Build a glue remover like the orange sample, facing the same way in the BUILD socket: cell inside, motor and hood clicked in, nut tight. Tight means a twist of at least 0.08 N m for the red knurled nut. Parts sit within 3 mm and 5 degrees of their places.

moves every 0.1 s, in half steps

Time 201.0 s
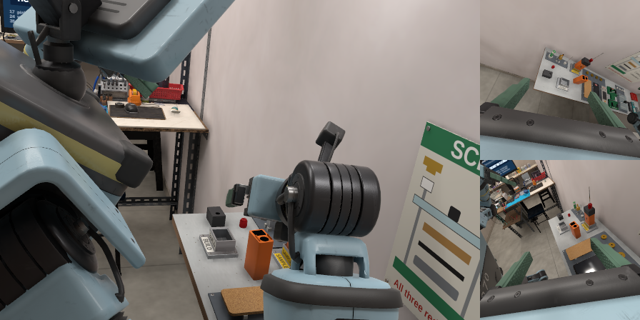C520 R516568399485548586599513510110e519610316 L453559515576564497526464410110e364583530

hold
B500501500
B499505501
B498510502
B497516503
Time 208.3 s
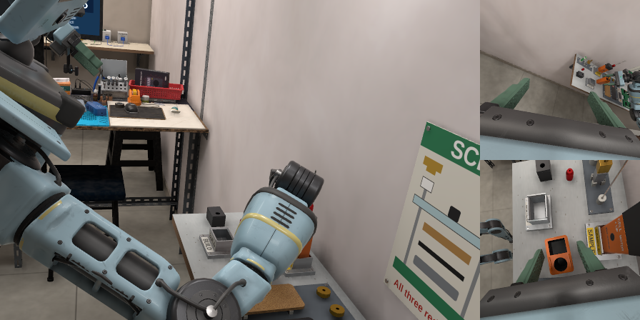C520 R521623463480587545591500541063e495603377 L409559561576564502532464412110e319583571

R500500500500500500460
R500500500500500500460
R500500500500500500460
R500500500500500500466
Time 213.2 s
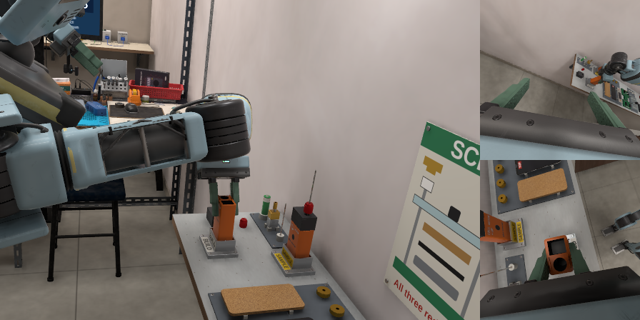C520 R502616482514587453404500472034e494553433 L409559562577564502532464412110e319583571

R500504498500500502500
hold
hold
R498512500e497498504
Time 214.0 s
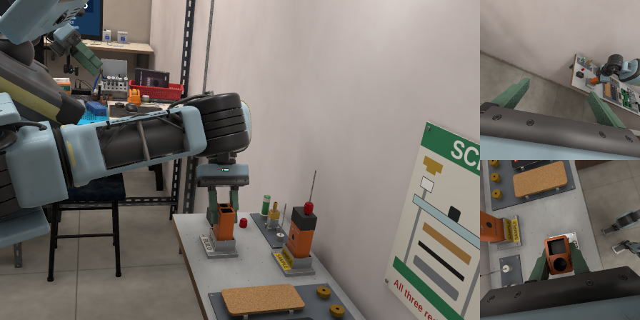C520 R502620482514587453404500472034e493551434 L409559561576564502532464412110e319583571

hold
hold
hold
R498504498498500502528
hold
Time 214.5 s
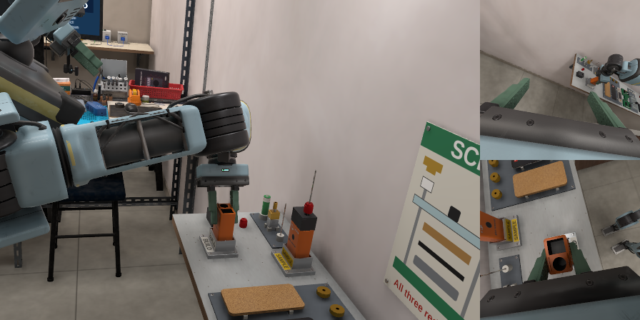C520 R502621482513587453404499471044e493551434 L409559561576564502532464412110e319583571

hold
hold
hold
hold
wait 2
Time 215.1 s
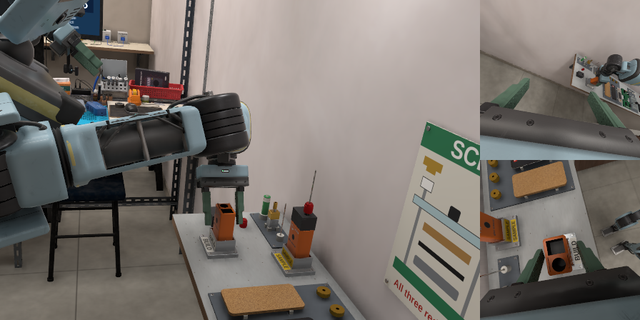C520 R502621482513587452404499472062e493551434 L409559561576564502532464412110e319583571

R498476512
R495450524500498498500e477458523
R488428531498486498500e466438526
R486416532496470497500e460432527
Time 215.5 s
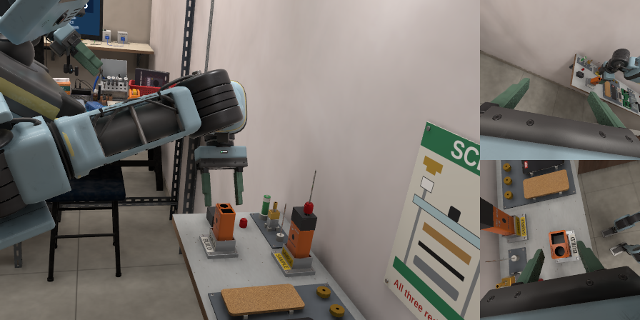C520 R501611486516587453406499467062e489544438 L409559561576564502532464412110e319583571

R489420535494456497500e461440521
R495436536492446497483
R509464540492442497500
R522490543493442495500
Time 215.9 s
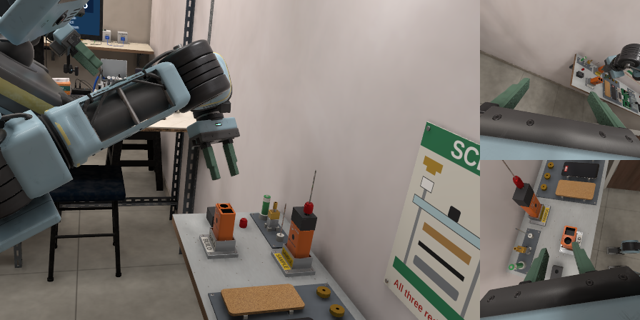C520 R501597495538584461429499430045e482534442 L408559561576564502532464412110e319583571

R530510546495442493500
R536522549495442493500
R540530550495442493500
R542534552497442494500
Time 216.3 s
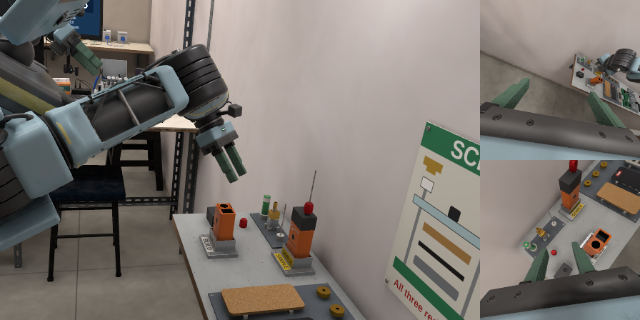C520 R509602506556580479466499406045e481536444 L409559561576564502532464412110e319583571

R542538552499442492500
R542538552499440492500
R542538552501442494500
R538538547501446494500
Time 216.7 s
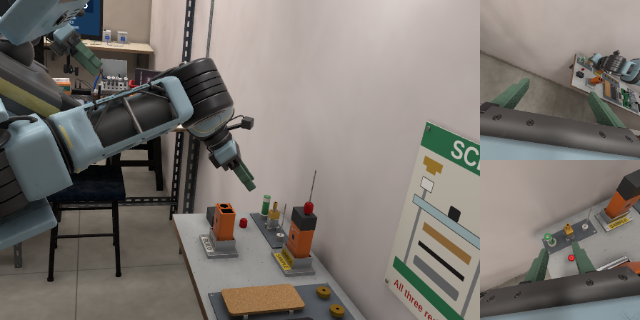C520 R519611518565576506510499400045e484541443 L409559561576564502532464412110e319583571

R529530538503456494500e513512490
R521520527503470496500
R512508514502484498500
hold
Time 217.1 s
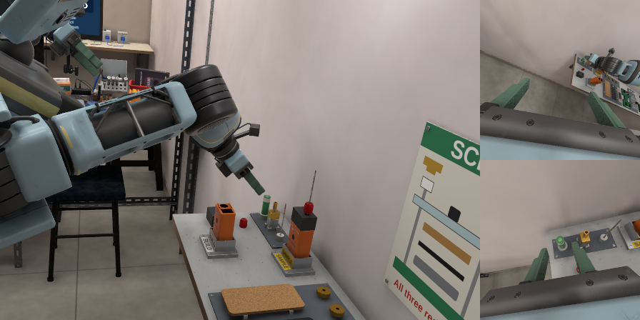C520 R523614523564574519529500404045e486543441 L409559561576564502532464412110e319583571

hold
hold
R514514504
R526528505
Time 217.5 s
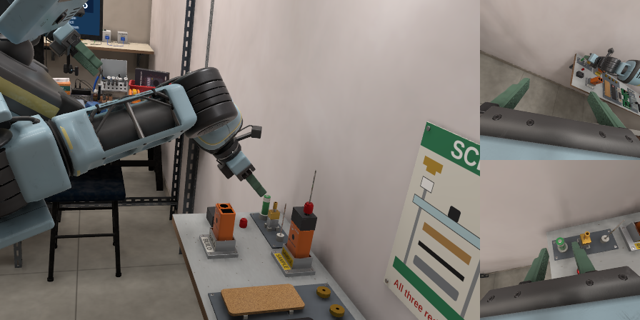C520 R524615523564574519529500404045e486544442 L408559561576564502532464412110e319583571

R529532506
R525526507500500500500
R521524507
R519522507
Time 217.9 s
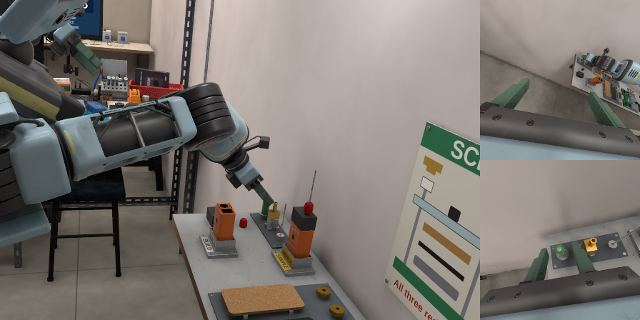C520 R529622524564574519529500404045e486551443 L409559561576564502532464412110e319583571

R512512504
hold
hold
hold
hold
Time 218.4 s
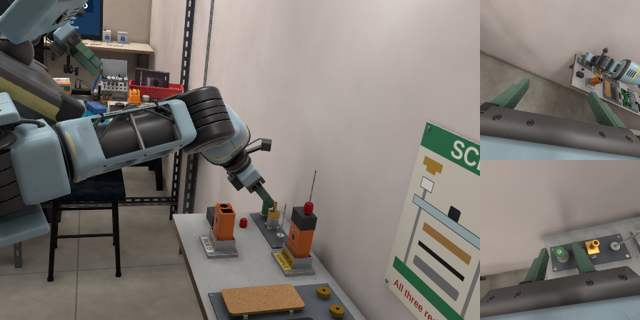C520 R531623525564574519529500404045e486553444 L409559561576564502532464412110e319583571

R500500500500500500460
R500500500500500500460
R500500500500500500460
R500500500500500500472
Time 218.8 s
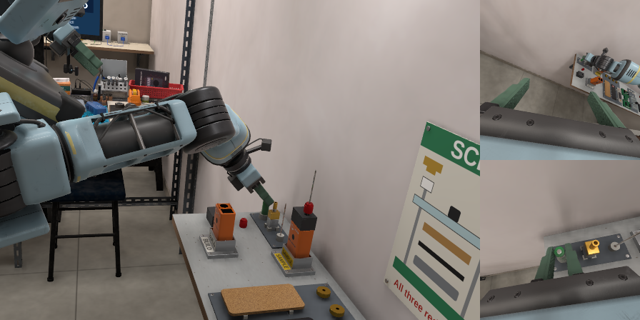C520 R531623525564574519529500404018e486553444 L409559561576564502532464412110e319583571

hold
hold
R500488500
R500466500
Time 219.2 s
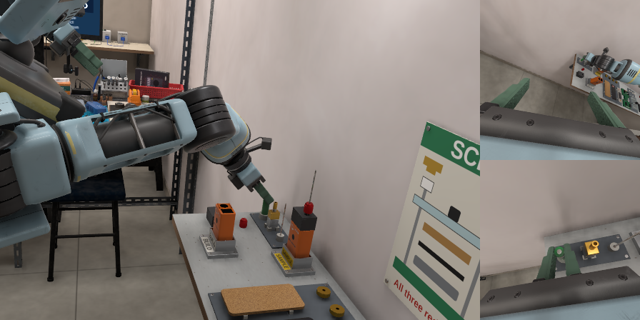C520 R531621525564574519529500404017e486552444 L409559561576564502532464412110e319583571

R500446498
R498440498
R486440484
R465442461
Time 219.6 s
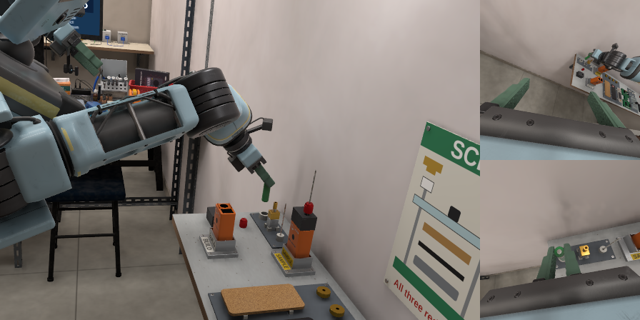C520 R528608522564574520529500404017e487544440 L409559562576564502532464412110e319583571

R445446442e507424446
R437454431
R433462427500502502500e512450439
R433464429e516468438
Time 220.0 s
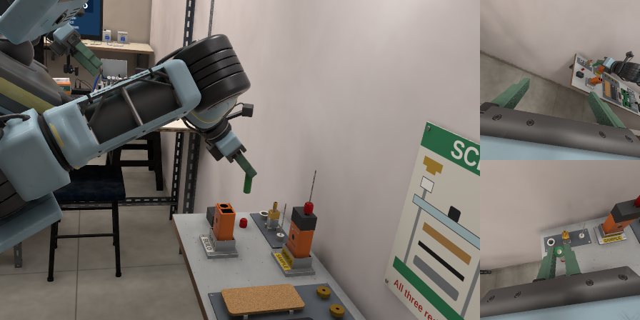C520 R516599509564574520529501404017e489530428 L408559561577564502532464412110e319583571

R442470438
R456476452500500500500
R471484472e507494477
hold
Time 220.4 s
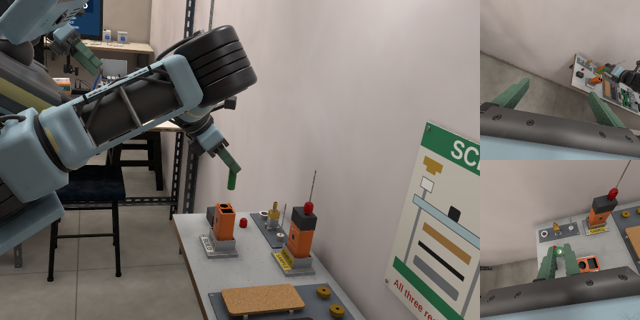C520 R506593499564574520529501404017e491525419 L408559561577564502532464412110e319583571

R500502498
R500502500
hold
R495502489
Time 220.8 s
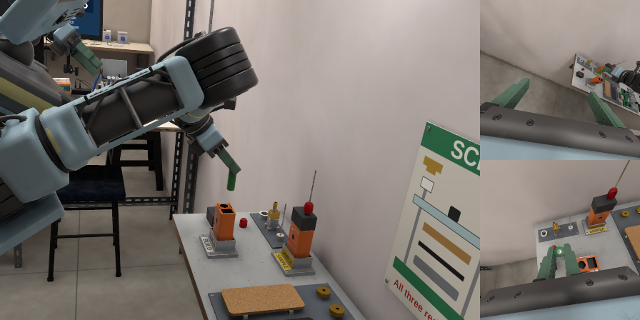C520 R506594498564574520529501404017e491526419 L409559561576564502532464412110e319583571

R492508469
R490512454
R486514452e519514464
R489514462e522526471
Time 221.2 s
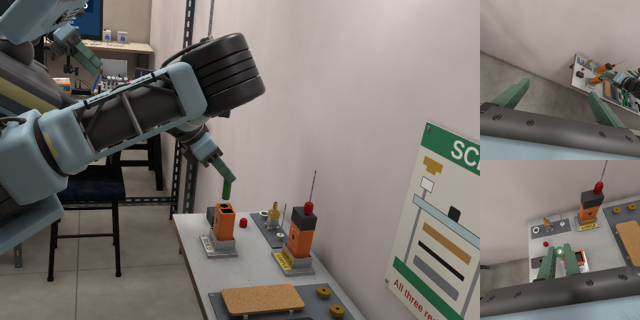C520 R503596490564574520529501404017e494527412 L409559561576564502532464412110e319583571

R494518481e514520488
R499520496
R498520500
R500516500
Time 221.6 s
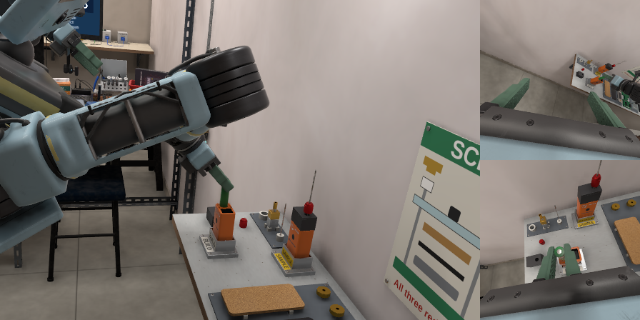C520 R503600487564574519529500404017e496530411 L409559562576564502532464412110e319583571

R500508500
hold
hold
R498522500
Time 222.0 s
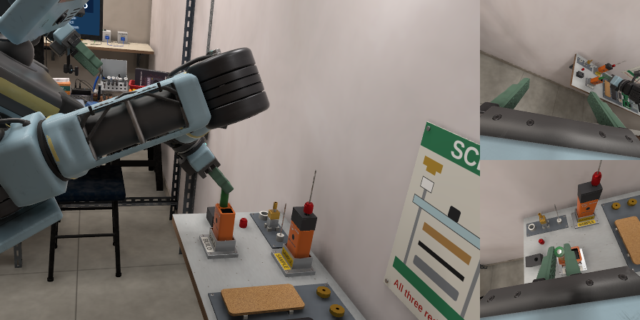C520 R503601487564574520529500404017e496531412 L409559561576564502532464412110e319583571

R498544500
R500542500
R500528500e501510510
R500514500
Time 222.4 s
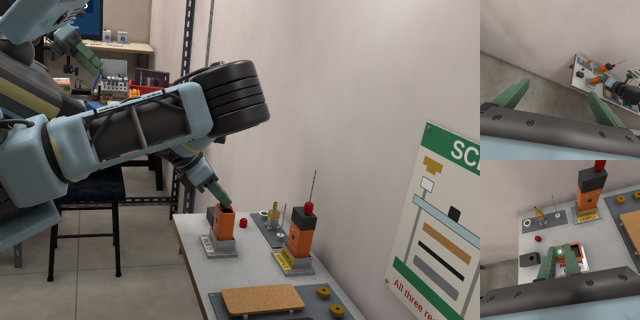C520 R503609487565574519528500404017e497535414 L409559561576564502532464412110e319583571

R498504500
hold
hold
R498504500500500502529
hold
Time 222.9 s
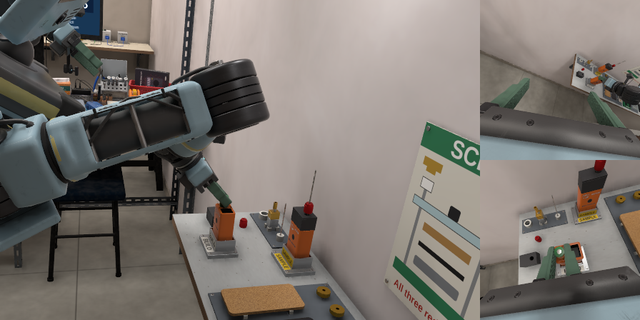C520 R503610487565574519528501404024e497535414 L409559561576564502532464412110e319583571

hold
hold
hold
hold
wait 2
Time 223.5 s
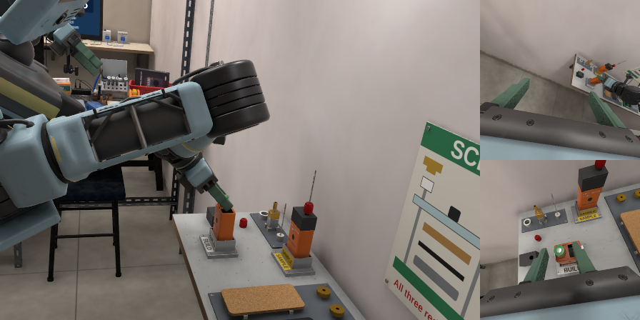C520 R503610487564574519528501404046e497535414 L409559561576564502532464412110e319583571

R484478496
R473456492
R478440497
R497440508
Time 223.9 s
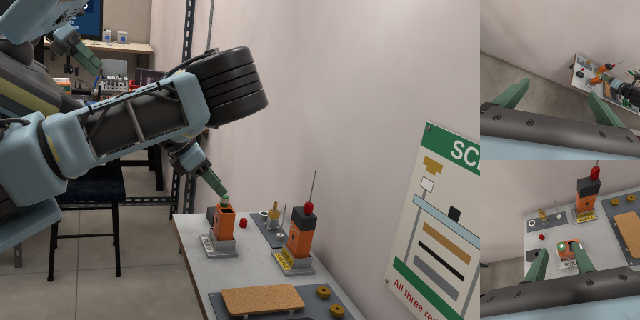C520 R498600487564574520529501404046e496531413 L408559561577564502532464412110e319583571

R533476529e495494505
R564516549498500500495e501518524
R575538558e506536533
R575542558e505542535
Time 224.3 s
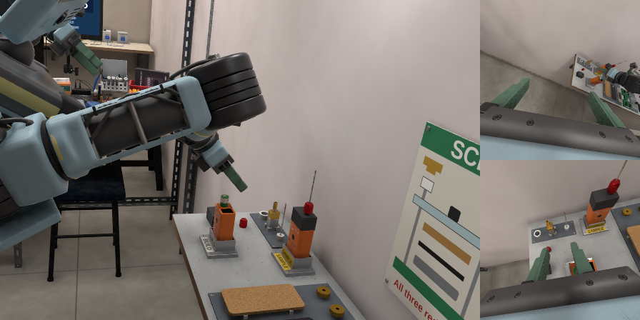C520 R512603497564575519528500404041e496533417 L409559562576564502532464412110e319583571

R573544556e503544537
R568542553e499542540
R555534544e498536532
R540524530
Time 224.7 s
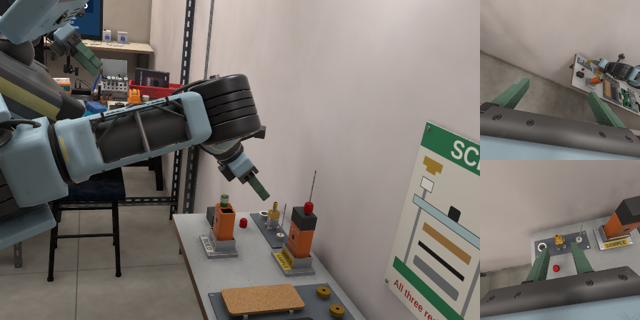C520 R525611507564575519528500404041e496542425 L409559562576564502532464412110e319583571

R520512515
hold
R500500502
hold
R502502500
